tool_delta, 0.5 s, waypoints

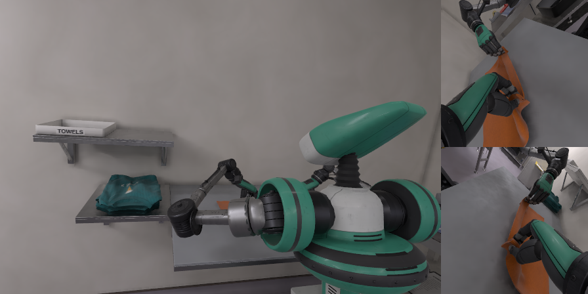R 431 455 1074, -5 100 1, -98 -5 -20, 1, tips 17 44 121, 18 60 126, 4 58 125, -13 53 122, -28 55 109. L 165 457 1018, 4 100 5, -97 5 -24, 0, tips 14 -44 122, 21 -60 126, 3 -59 125, -13 -54 121, -27 -56 109. Base. Camera 1354, 2 19 98, 100 -9 0

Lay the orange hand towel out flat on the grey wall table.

R517499521501501499499t502523488i502480492m500492496r500501500l500500500 L518501521500501501499t505475487i499519493m501509496r500500500l500500500 B500500500
